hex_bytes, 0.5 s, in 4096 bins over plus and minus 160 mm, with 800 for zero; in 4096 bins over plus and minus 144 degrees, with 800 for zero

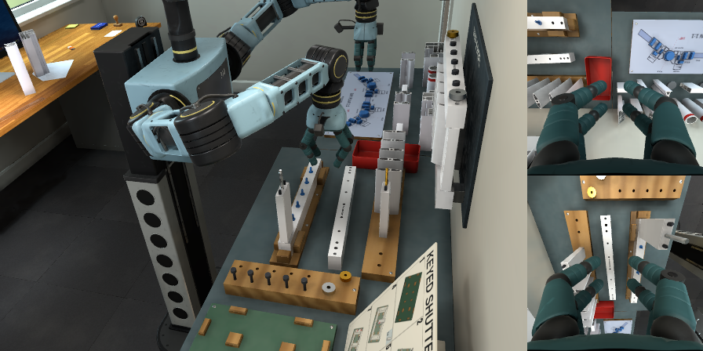R 85 571 906, -2 100 1, -96 -2 29, 36, tips 19 -26 131, 19 26 131, -19 25 131, -19 -25 131. L 252 544 1365, 0 100 0, 29 0 96, 22, tips 19 19 131, 19 -19 131, -19 -19 131, -19 19 131. Base. Camera 834, -6 56 83, 99 10 0

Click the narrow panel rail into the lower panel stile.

5F830B90F8098037FFAE0800800800800800800800800800800800800801806801800800800CCD800800800800800800800800800800800800800800800
